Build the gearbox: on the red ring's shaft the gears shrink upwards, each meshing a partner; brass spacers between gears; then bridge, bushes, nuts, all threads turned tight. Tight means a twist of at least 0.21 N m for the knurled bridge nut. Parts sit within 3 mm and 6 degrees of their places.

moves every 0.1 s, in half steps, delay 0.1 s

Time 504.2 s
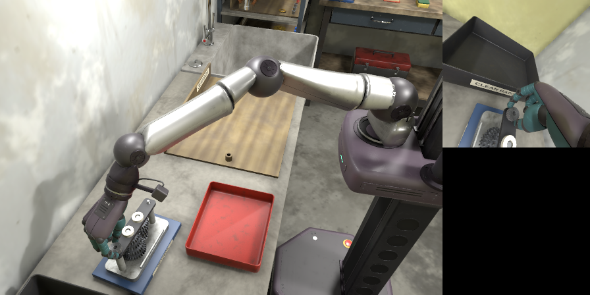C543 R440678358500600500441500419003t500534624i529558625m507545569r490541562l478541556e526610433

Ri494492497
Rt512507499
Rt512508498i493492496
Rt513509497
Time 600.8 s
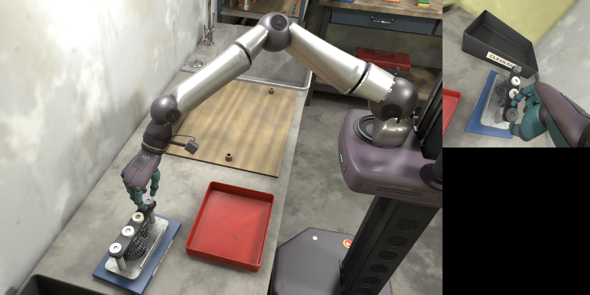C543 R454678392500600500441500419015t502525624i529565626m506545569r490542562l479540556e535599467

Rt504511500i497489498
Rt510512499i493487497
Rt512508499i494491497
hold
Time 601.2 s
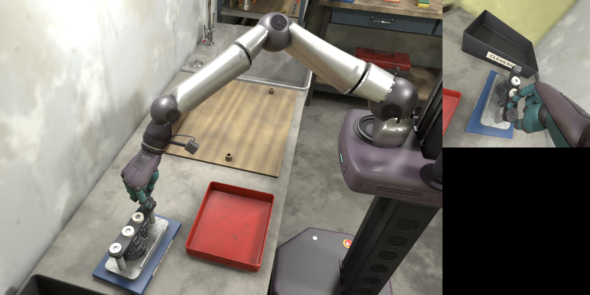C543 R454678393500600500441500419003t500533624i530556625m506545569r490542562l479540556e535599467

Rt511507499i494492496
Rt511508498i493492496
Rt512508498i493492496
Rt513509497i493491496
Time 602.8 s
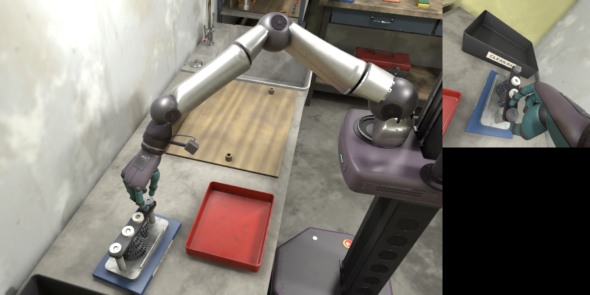C543 R454678392500600500441500419012t500527625i531562626m506545569r490542562l479540556e535599467

Rt508512499i494489497
Rt510512499i493488497
Rt510507500i494491498
Ri495492497
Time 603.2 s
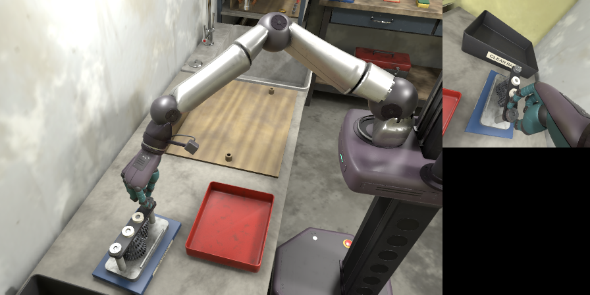C543 R454678392500600500441500419003t501532624i529557625m506545569r490542562l479540556e535599467

Rt510507500
Rt510508499i495492496
hold
Rt510509499
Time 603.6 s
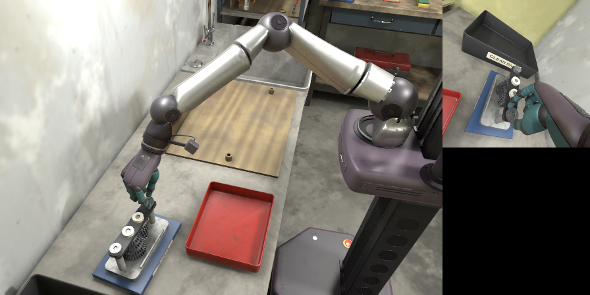C543 R454678392500600500441500419006t503531625i528558625m506545569r490542562l479540556e535599467

hold
Rt510509498i496491496
hold
Rt505509498i496492497
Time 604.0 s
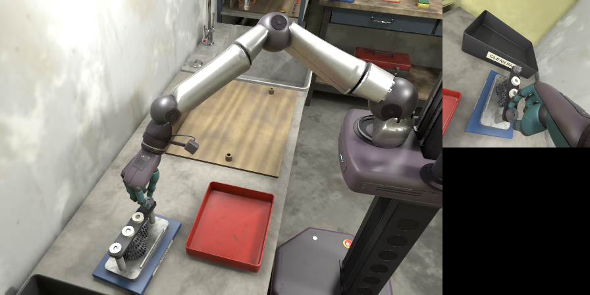C543 R454678393500600500441500419008t504530624i527560625m506545569r490542562l479540556e535599467

Rt500502499i500499499
Rt497497500i503504500
Rt499496500i502504500
Rt502495500i497505500
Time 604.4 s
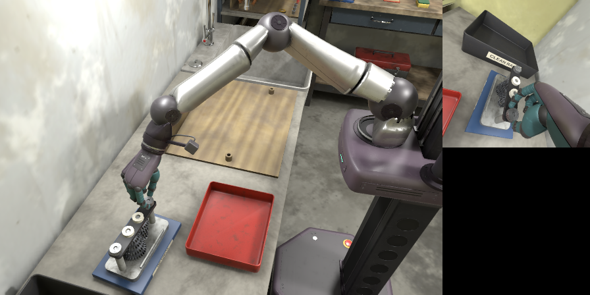C543 R454678392500600500441500419011t503528624i528562625m506545569r490542562l479540556e535599467

Rt508495500i492505500
Rt511496500i489504500
Rt499500500i501500500
Rt500501500i499501500m500499502r500499501
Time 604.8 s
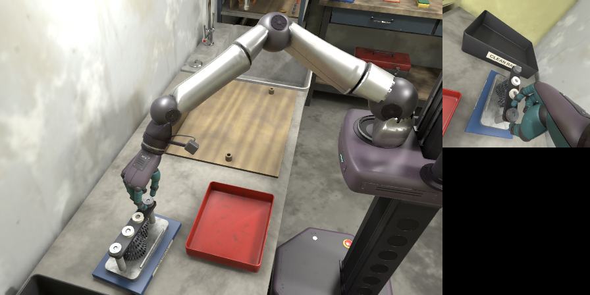C543 R454678392500600500441500419019t511522624i519568625m506545569r490542562l479540556e535599467

Rt504501500i495503500m500499505r500498504l500499503
Rt507500500
R502496502
R502492502
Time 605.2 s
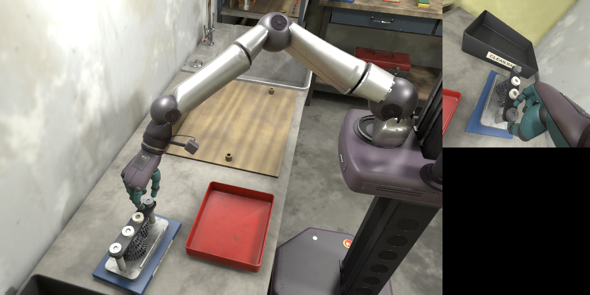C543 R454678392500600500441500419019t514523624i515571625m506544574r490540565l479539559e535599467

R502486502
R502482502
R504482502
hold
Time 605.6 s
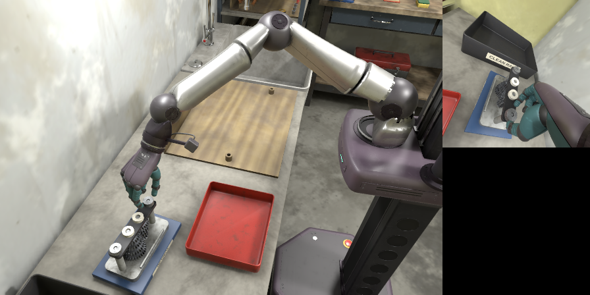C543 R454676393500600500441500419019t515523624i515571625m506544574r490540566l479539559e536597467

hold
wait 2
Rt500498500i500503501m500500502
Rt500488502i501513503m499503518
Rt500480502i504523502m498522541
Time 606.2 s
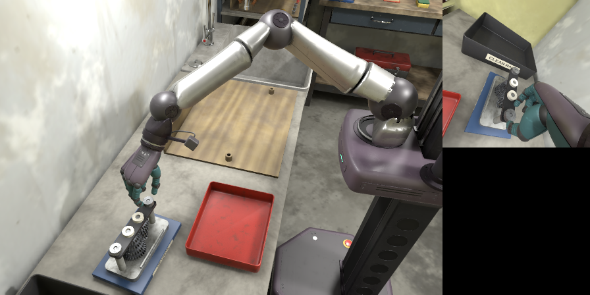C543 R454675393500600500441500419022t515522624i515573626m506543576r490540566l479539559e536597467

Rt500472499i506524499m499544545
Rt500478498i506518497m501551529
Rt500485497i505511497m502535509
Rm501519500
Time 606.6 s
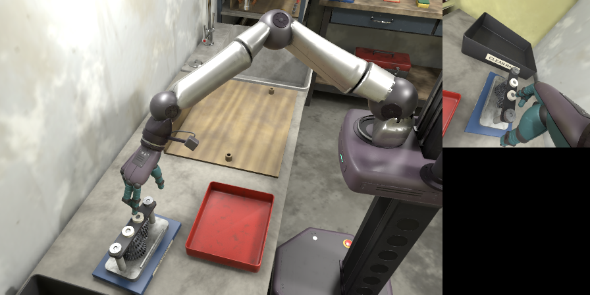C543 R454675393500600500441500419089t515492624i522601626m505591626r490540566l479539559e536597467

Rm500511499
Rm500507500
Rt500503501i500497500m500496500
Rt500512501i500489500m500488500
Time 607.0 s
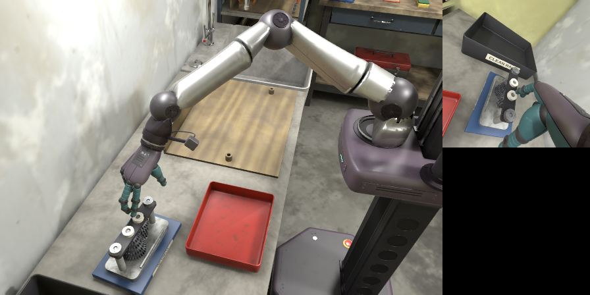C543 R454675393500600500441500419096t515488623i524603625m506606625r490540566l479539559e536597467

Rt500511501m500488500
Rt500512500i500493499m500488500
Rt500511500i500491499m500488500
Rt500512500i500488500m500488500
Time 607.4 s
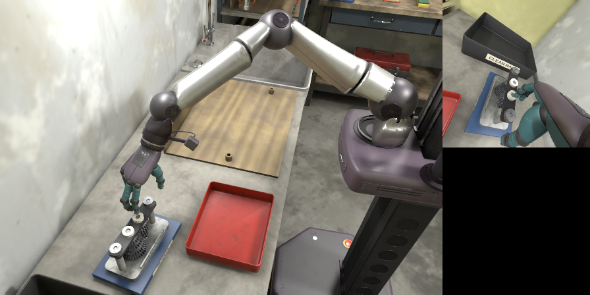C543 R454675393500600500441500419073t515502624i523591626m506589625r490540566l479539559e536597467

Rt500512500i500488500m500488500
Rt500511500i500489500m500490500
Rt500509500i500495500m500495500
Rt500502500i500496500m500497500
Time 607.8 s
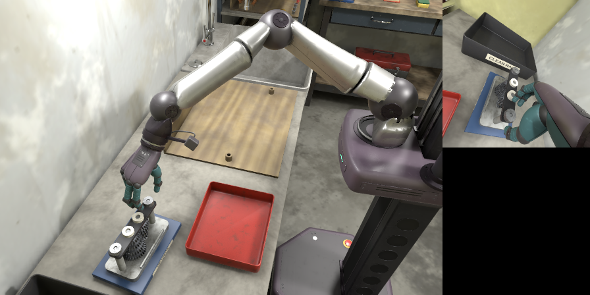C543 R454675393500600500441500419044t515517624i523576625m506575625r490540566l479539559e536597467

Rt500503500
Ri500498500m500497500
Rt500502500m500499500
R500498502500508500500
R500500502500516500500
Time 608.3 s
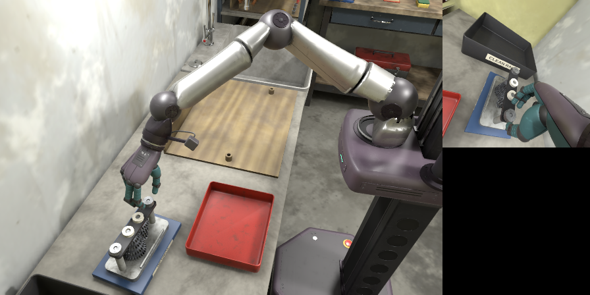C543 R454675393500600500441500419037t515521624i523573625m506572625r490540566l479539559e536597467

R502504502500516500500
R502508500
R502510502
R502510502
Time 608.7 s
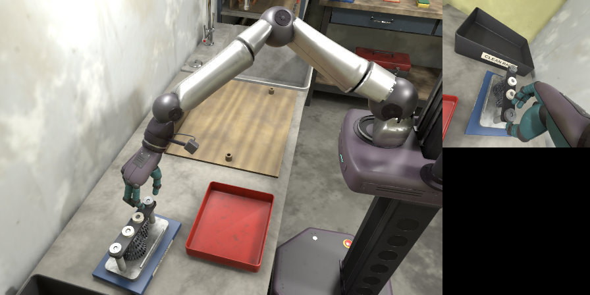C543 R454676392500600500434500424037t515521624i523573625m506572625r490540566l479539559e536594465

R502508502
R504506502
hold
hold
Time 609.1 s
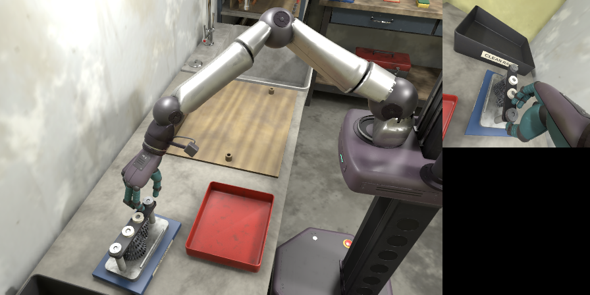C543 R454678392500600500434500424037t515521624i523573625m506572625r490540566l479539559e536595465

hold
Rt500503500i500496500m500496500
R502500502t500505500i500495500m500495500
Rt500505500i500495500m500495500
Rt500505500i500495500m500495500
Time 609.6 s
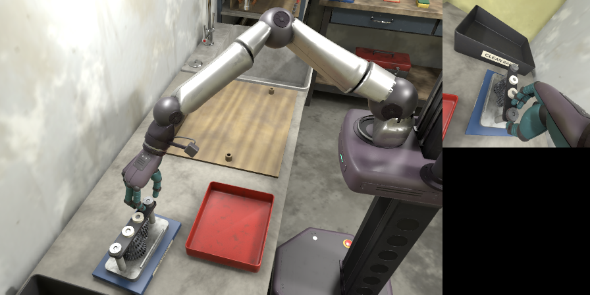C543 R454678393500600500434500424030t515524624i523569625m506568625r490540566l479539559e536595465

Rt500505500i500495500m500495500
R502498502t500499500i500495500m500495500
Rt500499500i500495500m500499500
Rt501511498i500496499m500496498
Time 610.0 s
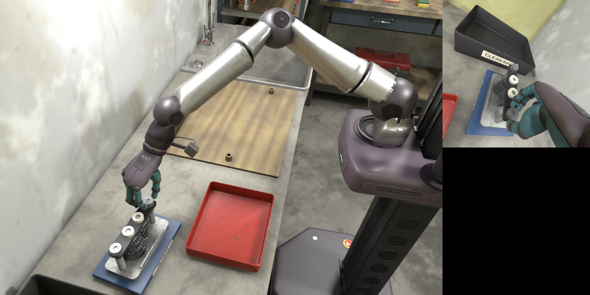C543 R453678393500600500434500424024t515525625i524563626m506564626r490540566l479539559e536595465

Rt502523493i499492497m500491496r500500497l500500498
Rt502527491i498490496m500489495
Rt502522493i498491497m500490496r500500497l501500497
R502498500500506500500i498490497r500500497
R502498500500514500500t502522493r500500497l501501498
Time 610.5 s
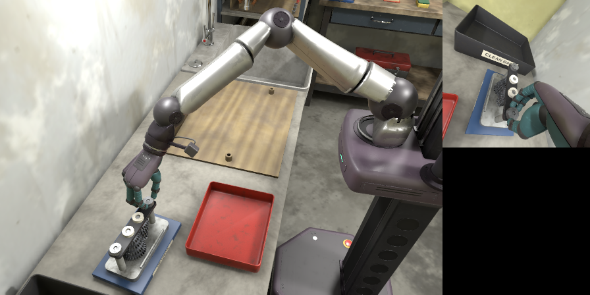C543 R454678393500600500434500425020t515528624i524563625m506563625r490540562l479539557e536595465

R502498500500520500500i498489496r500500497l500500498
R502498500500522500500t503523492m500489495r500500497l500500498
R502498500500522500500t503524492l500500498
R502498502500522500500t503526491i498488496m499488495r500501498l500501498
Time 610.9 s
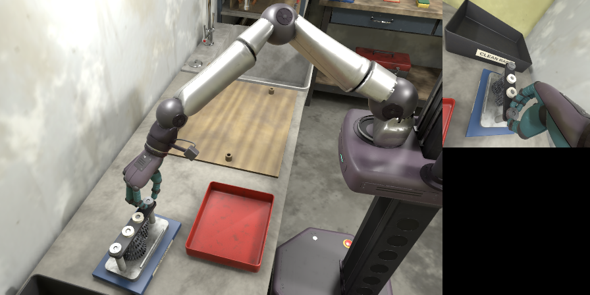C543 R454678393500600500426500433020t515528624i524563625m506563625r491540559l479540554e537589461

R502498500500522500500l500501498
R502498500500522500500t504527490r499501499
R502498502500522500500r499501499l500501499
R502498502500522502500t505530488i498487495m500487494l500501499
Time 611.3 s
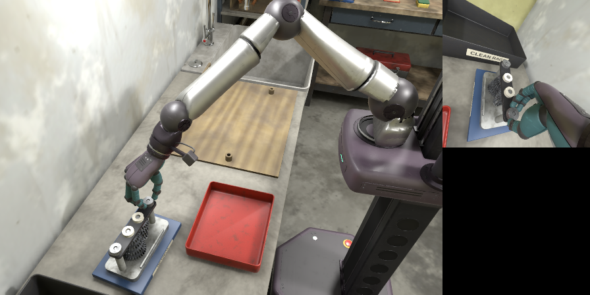C543 R454678393500600500417500444020t514528624i523563625m505563625r490541557l479541552e539583455

R502498500502522502500t505529489i498486495r500501499
R502498500502524500500r500501499
R502498500500524500500r500501499
R502498500500522500500e507480459
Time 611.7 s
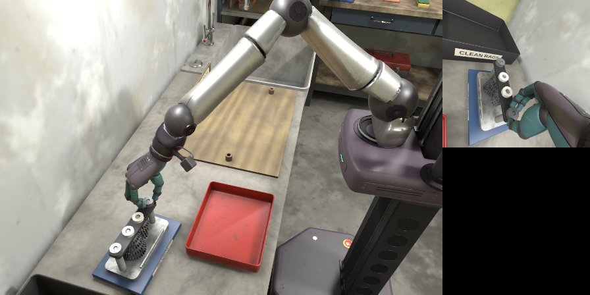C543 R454678393500600501410500456020t515528624i524563625m506563625r490542556l478542551e541578446

R502498500500522500500
R502498500500522500500
R502498500500522500500
R502498500500522502500
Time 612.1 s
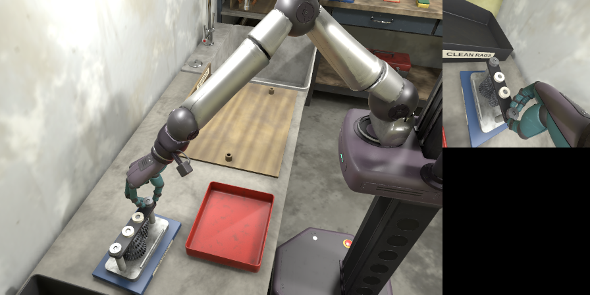C543 R454678393500600500405500469020t515528624i524563625m506563625r490543556l478542551e542575439

R502498500500522502500
R502498500500522500500
R502498500500522500500
R502498500500522500500
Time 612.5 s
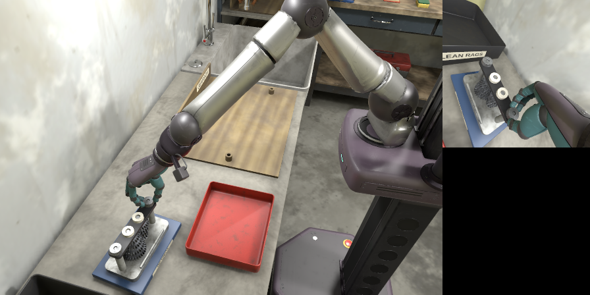C543 R454678393500600500402500483020t514528624i524563625m506563625r490543556l478542551e544572430

R502498500500522500500
R502498502500522500500
R502498502502522500500
R502498502502522500500
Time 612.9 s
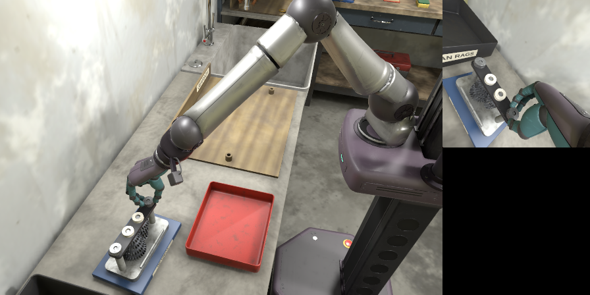C543 R454678393500600500400500496020t514529624i524563625m506563625r490543556l478542551e546572423

R502498502500524500500
R502498502500524500500
R502498502500524500500t507529489
R502496502500522500500
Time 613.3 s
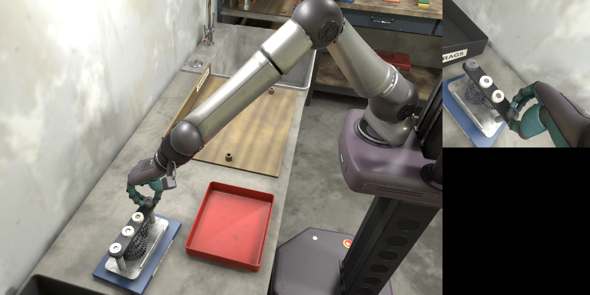C543 R454678393500600500401500510020t513529624i524563625m506563625r490543556l478542551e547572416

R502496502500518502500
R502496502500512502500
R502496502502510500500
R502496502500508500500t509529489m499485494
